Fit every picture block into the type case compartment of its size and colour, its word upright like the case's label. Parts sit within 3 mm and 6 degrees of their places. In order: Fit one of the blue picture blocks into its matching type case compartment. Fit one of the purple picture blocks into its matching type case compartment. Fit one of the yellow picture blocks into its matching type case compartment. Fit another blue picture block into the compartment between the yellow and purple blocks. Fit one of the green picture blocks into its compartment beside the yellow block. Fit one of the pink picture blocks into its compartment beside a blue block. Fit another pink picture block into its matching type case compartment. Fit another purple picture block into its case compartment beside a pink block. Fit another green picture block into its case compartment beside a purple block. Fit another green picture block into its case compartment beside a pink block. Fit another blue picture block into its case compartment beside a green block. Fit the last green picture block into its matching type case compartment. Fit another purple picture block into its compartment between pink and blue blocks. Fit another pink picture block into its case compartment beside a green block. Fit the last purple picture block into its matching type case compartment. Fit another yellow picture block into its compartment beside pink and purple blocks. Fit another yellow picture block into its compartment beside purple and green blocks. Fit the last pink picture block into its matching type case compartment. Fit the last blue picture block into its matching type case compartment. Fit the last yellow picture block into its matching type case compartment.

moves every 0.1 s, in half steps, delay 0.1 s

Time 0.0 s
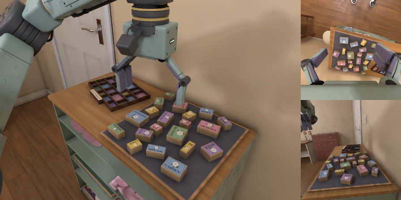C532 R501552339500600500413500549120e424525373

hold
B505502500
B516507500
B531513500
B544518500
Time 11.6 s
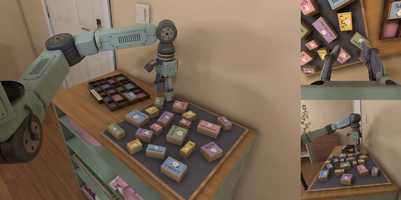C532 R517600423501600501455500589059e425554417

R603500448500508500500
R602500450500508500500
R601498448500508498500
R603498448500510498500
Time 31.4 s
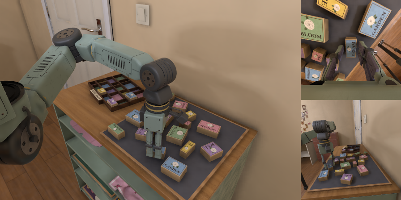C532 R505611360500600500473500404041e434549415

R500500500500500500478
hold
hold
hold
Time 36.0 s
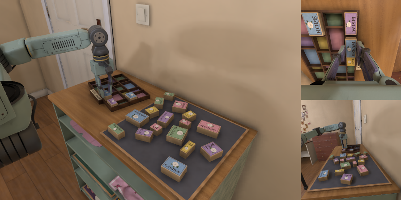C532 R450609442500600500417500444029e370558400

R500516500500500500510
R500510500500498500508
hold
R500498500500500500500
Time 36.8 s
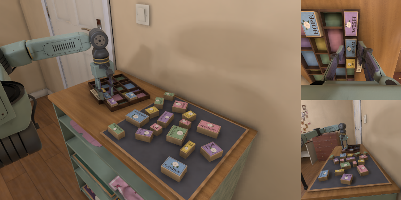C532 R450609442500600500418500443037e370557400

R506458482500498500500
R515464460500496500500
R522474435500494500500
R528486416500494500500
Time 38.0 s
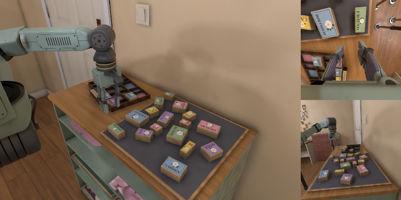C532 R464600399500600501424500435041e374546400

R524518433500494500500
R517516455498496500500
R509514477
R505510493
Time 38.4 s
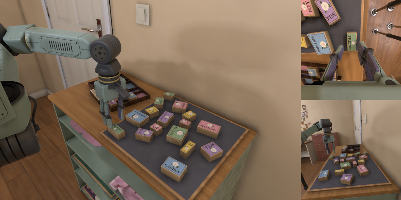C532 R469604385499600501427500432041e381542403

R502508498
hold
hold
hold
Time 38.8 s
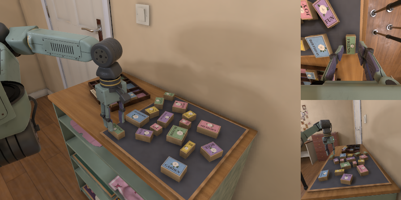C532 R470606384500600500427500432041e382543403

R500512500
R500522500
R500524500
R500520500
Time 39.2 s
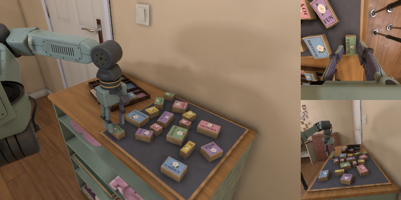C532 R470608384500600500427500432041e382544404

R500514500
R500510500500500500478
hold
hold
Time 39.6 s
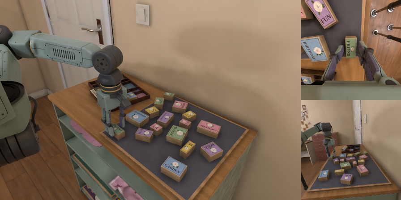C532 R470611384500600500427500432041e382545404

hold
hold
hold
R500496500
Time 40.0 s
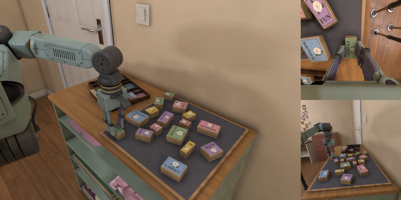C532 R470611384500600500427500432030e382545404

R500480500
R500462500500498500500
R497452507500488500500
R493450516500476500500
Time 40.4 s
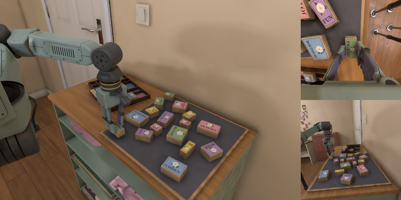C532 R470607384500600500427500431029e382544403

R484458537500454500500e477506489
R476468555500434500500e468510485
R468484569500424500500
R466494575500420502500
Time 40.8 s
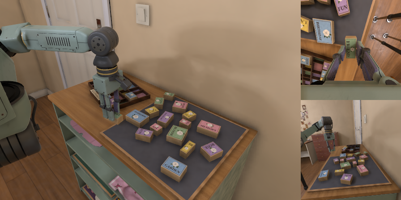C532 R467598391500600500451500413029e377543400

R465500580502420500500e467494473
R463500582502420500500e472518486
R463500580502422500500e477516489
R463500580500420502500
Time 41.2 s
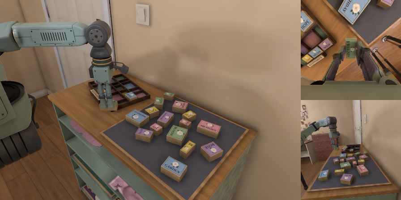C532 R460598407501600500507500400029e370543395

R463500582500420502500
R463500582502420500500
R463500580502422500500e492514500
R464500578502422500500e497520507
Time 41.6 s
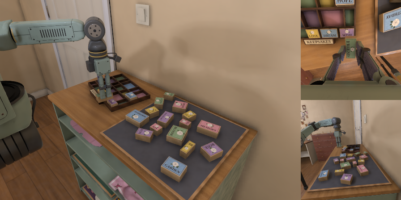C532 R452598424500600499560499420029e367541392

R465502580500422502500e503504505
R465500582500422502500
R465498580502422502500
R464500578502422502500
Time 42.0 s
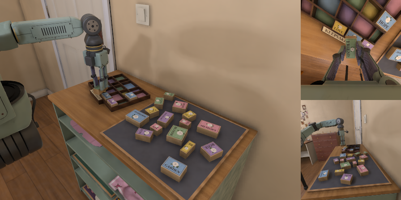C532 R445598441500600499594500465029e368542394

R464506578502422500500
R465512580502422500500
R470518568502426500500
R477518554502432502500
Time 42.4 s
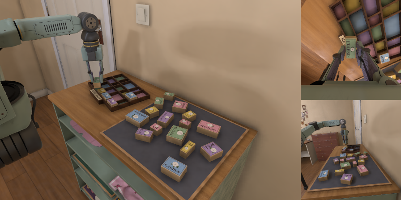C532 R437599457500600499598500521029e371541396

R486520536502450502500
R492516518502472500500
R497512507500488500500
R498506502
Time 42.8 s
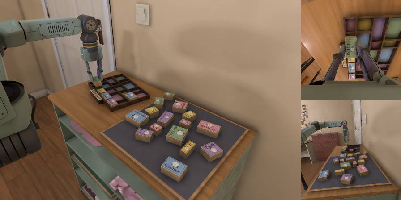C532 R434603465500600500583500555029e374541398

R502504500
hold
hold
hold
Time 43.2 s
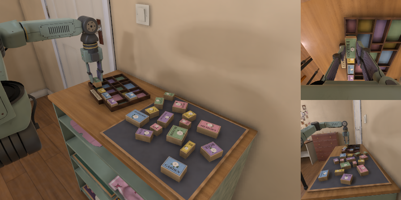C532 R433604466500600500582500557029e374542398

hold
R500510500
R500522500
R500526500
R500520500
R500518500
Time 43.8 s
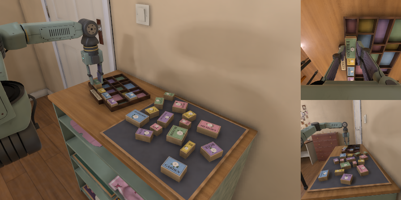C532 R434608466500600500582500557029e373544398

R500518500
R500516500
R500512500500500500510
R500508500500500500508
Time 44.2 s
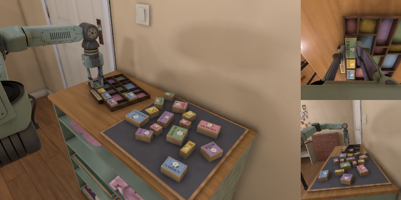C532 R433611466500600500582500557029e373545399

hold
hold
R500496500
R500482500
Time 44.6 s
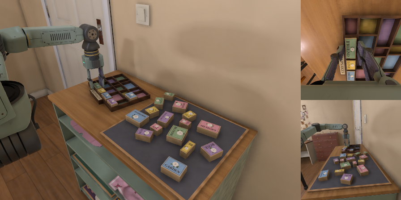C532 R433612466500600500582500557037e373545399

R502466500500500500526
R509458496500498500500
R521458491500496500500e505500503
R547464479500490500500e511510512
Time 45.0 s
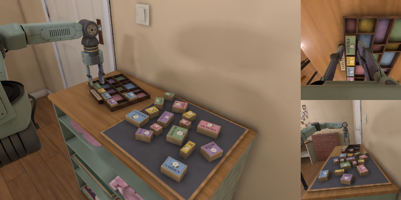C532 R434606465500600500582500557041e374543398

R573474469500484500500
R595486460500482500500
R605494456500482500500
R606500453500482500500e550512532
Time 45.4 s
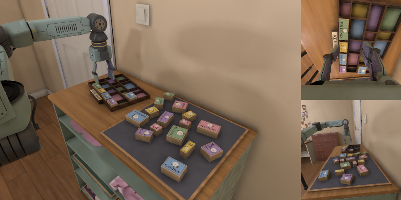C532 R450600458500600500575500566063e381541402

R610500452500482500500e555520535
R607502455500482500500
R609498455500482498500
R608500453500482498500
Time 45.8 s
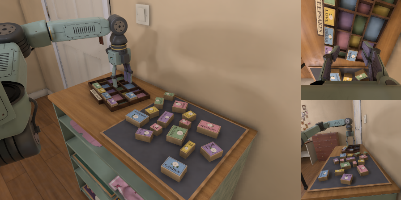C532 R470600450499600500567500574063e391543407

R608500453500482498500
R606500453500482500500
R610498452500482500500
R609500455500482500500
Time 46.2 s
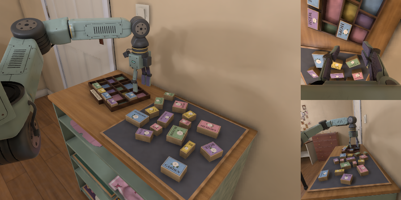C532 R495600439499600500555500583063e412540412

R607500455500482498500
R606506453500482498500
R603510456500484498500e590510500
R592516461500484500500e582514498
